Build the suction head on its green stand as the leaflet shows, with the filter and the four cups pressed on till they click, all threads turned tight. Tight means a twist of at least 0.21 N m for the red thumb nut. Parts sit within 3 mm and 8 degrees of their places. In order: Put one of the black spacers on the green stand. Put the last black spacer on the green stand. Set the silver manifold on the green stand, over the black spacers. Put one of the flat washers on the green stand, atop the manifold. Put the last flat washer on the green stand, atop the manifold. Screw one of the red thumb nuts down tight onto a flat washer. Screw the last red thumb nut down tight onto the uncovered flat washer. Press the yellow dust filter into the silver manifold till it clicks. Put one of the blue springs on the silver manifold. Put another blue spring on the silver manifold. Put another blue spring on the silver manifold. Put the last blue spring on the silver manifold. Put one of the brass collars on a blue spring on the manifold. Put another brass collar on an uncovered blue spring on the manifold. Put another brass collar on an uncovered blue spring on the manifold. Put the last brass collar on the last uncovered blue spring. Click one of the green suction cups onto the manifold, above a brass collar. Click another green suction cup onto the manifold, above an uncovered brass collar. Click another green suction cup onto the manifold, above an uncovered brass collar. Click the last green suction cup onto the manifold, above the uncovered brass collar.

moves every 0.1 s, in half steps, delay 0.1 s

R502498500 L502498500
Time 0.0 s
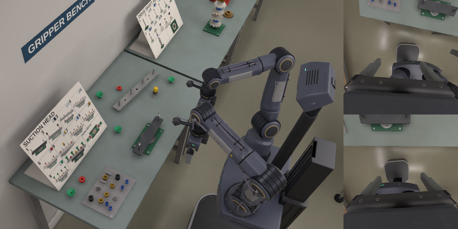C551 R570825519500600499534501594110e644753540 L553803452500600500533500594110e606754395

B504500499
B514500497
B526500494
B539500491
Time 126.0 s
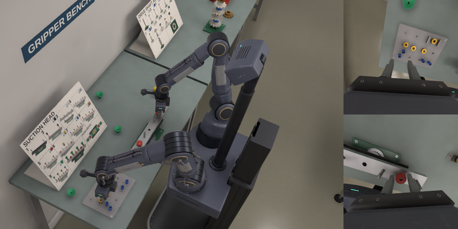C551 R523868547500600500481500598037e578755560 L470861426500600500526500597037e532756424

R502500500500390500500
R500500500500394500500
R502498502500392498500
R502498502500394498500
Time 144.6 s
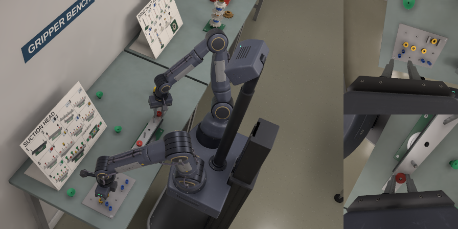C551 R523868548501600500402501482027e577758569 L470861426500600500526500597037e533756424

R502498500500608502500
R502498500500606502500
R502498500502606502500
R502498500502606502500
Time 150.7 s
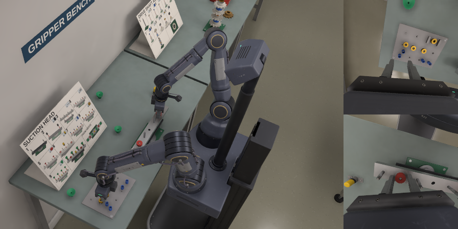C551 R523868547500600501489501401037e577761575 L470861426500600500526500597037e532756424

hold
hold
hold
R502498500498526502500
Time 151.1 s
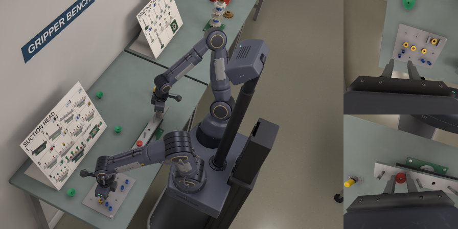C551 R523868548500600501489501401029e577761575 L470861426500600500526500597037e532756424

R502498500498562502500
R502498500500584500500
R502498500500592500500
R502498500500594502500
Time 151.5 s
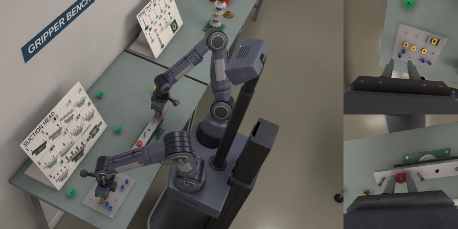C551 R523868548500600500437500423029e577759572 L470861426500600500526500597037e532756424

R502498500500590502500
R502498500500590500500
R502498500500592500500
R502498500500590502500
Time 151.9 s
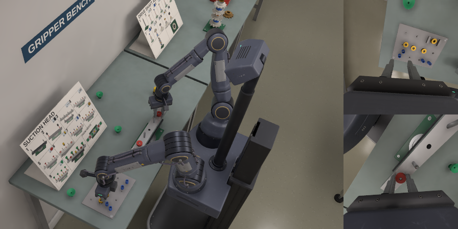C551 R523868548500600500402500482028e577758569 L470861426500600500526500597037e532756424

R502498500500590502500
R502498500500590502500
R502498500500592502500
R502498500500580502500
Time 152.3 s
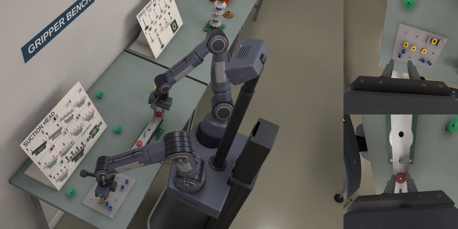C551 R523868548501600500413500549028e577756565 L470861426500600500526500597037e532756424

R502498500500566502500
R502498500500556502500
R502498500500554502500
R502498500500552502500
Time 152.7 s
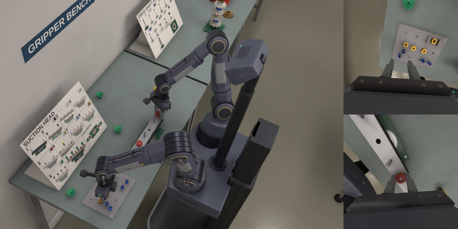C551 R523868547501600500440500580028e577756564 L470861426500600500526500597037e532756424

R502498500500552502500
R502496500500554502500
R502496500500554502500
R502496500502552502500
